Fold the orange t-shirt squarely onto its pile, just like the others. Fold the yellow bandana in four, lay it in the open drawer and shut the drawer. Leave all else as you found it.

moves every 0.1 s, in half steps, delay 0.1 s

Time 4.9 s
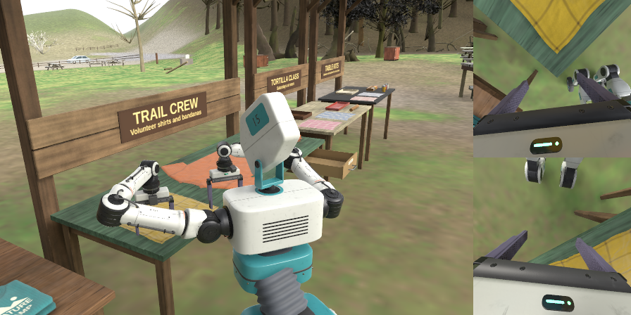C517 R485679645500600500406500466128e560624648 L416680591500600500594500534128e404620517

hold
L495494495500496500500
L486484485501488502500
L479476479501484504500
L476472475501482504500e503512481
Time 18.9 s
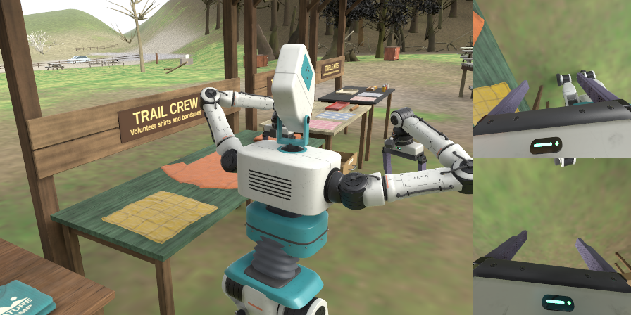C517 R657629580518598511449500586128e669592509 L548634661500600500577500436128e475558653

B537500505
B542500505
B548500505
B552501506
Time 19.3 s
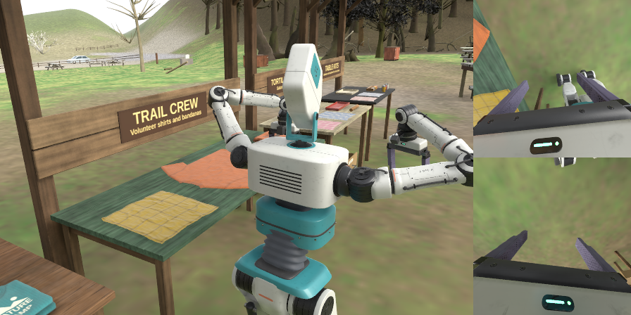C517 R667629595518598511448500585128e681592525 L558634674500600500578500437128e485558666

B556501507
B560500508
B563500508
B565501508
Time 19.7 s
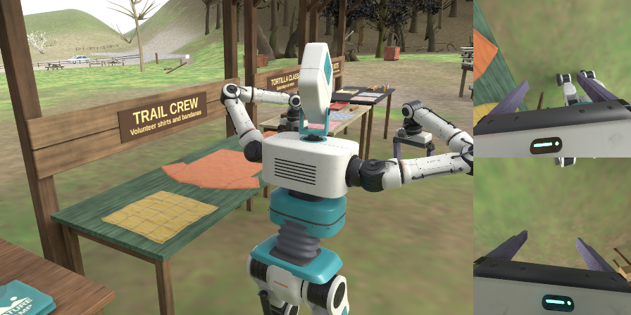C517 R683629618518598512446500584128e698592549 L571634695500600500579500439128e499558686

B568501508
B570500508
B571500509
B571501509
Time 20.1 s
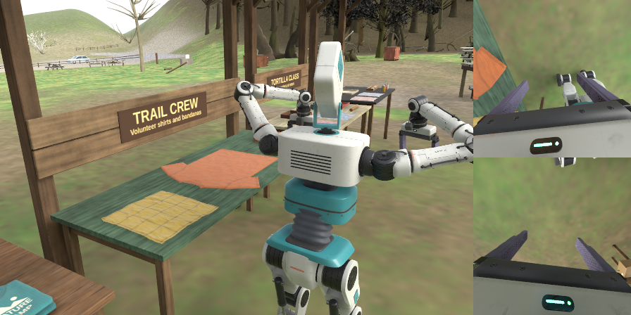C517 R700629646517598512444500583128e718592577 L587634720500600500581500441128e515558709

B571501509
B570501509
B570500508
L500500500 B568500508
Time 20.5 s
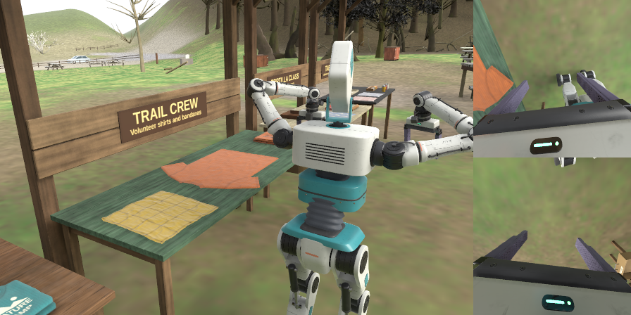C517 R717629675517598512442500581128e737592607 L602634746500600500583500443128e531558733

B566501508
B564501508
B561500507
B557500507
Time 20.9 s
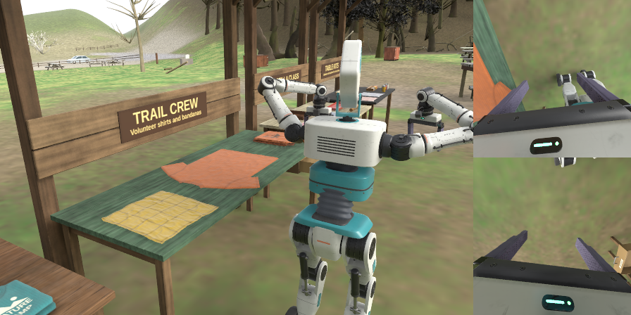C517 R732629702517598513440500580128e753592634 L615634770500600500584500446128e544558755

B552500507
B548500506
B543500505
B538501505
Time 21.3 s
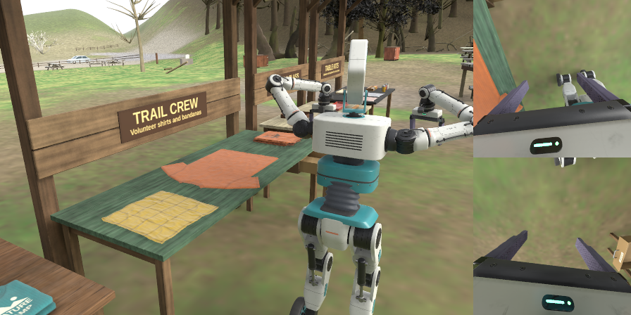C517 R744629724516598513438500579128e766592655 L625634789500600500585500447128e554558772

B533501504
B528500503
B522500503
B515500502
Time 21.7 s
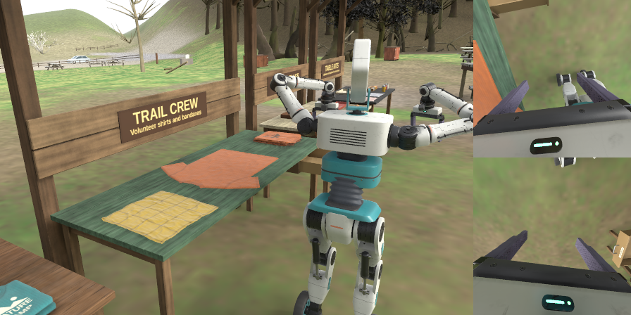C517 R751629737516598513437500578128e772592668 L631634801500600499586500448128e560558782

B509500501
hold
B502500504
B504500510
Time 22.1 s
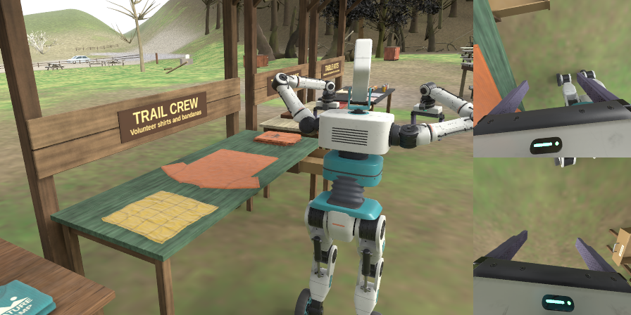C517 R752629740516598513437500578128e774592670 L633634804500600500586500449128e560558784

B507500517
B511500523
B514500530
R501500502 B516500536
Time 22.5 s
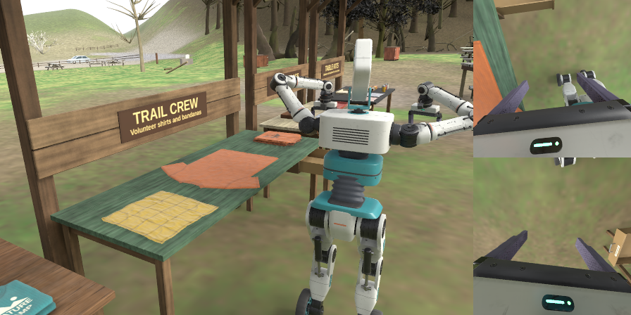C517 R751629750516598514432500574128e777592683 L628634807500600500589500454128e557558782

B518501542
L498500501 B521501547
B524501553
B526501558
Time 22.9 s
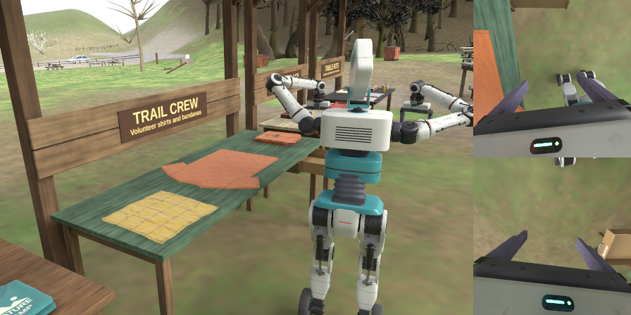C517 R747629772513598516423500564128e782592712 L617634812500600500594500466128e549558777

R499500502 B527502562
B529502566
B531502570
B532502574
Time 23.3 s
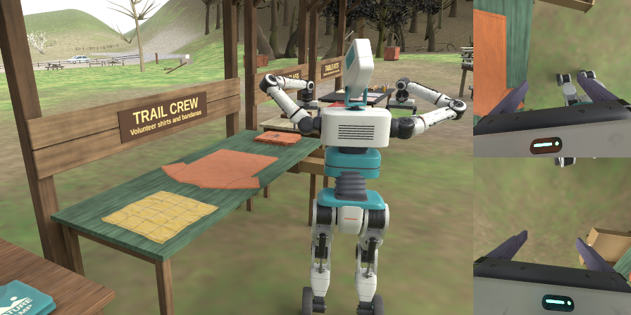C517 R734629803510598519412500547128e781591752 L599634816501600500599499485128e540558768

B533503576
L498500499 B534503578
B535502580
B536502582
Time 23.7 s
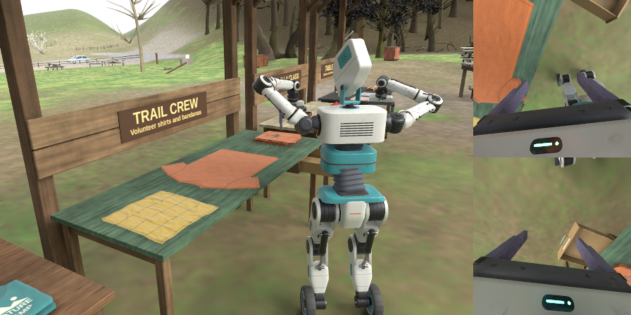C517 R712629837505598520403500525128e769591798 L578634817501600500600499509128e531558756

B537503583
B536503582
B536503582
B536503581
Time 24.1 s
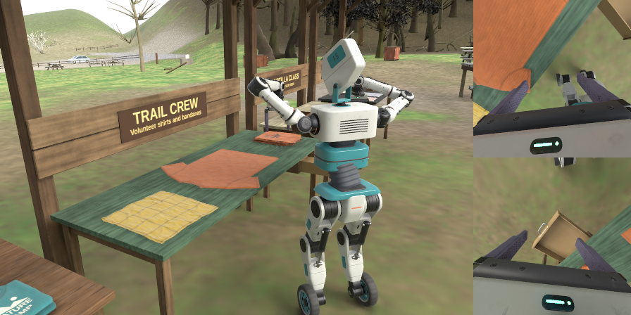C517 R680629865500598521400500500128e745591843 L555634812501600500594499534128e525558741

B535503580
B534502578
B533502575
B531502572
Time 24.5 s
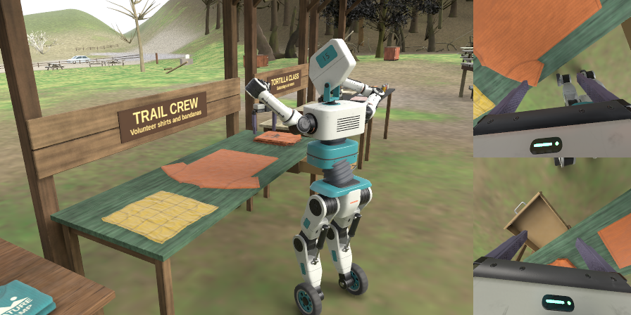C517 R643629884495598520403500475128e712591878 L535634802501600500583499556128e524558726

B530502569
B529502565
B527502560
B524501556
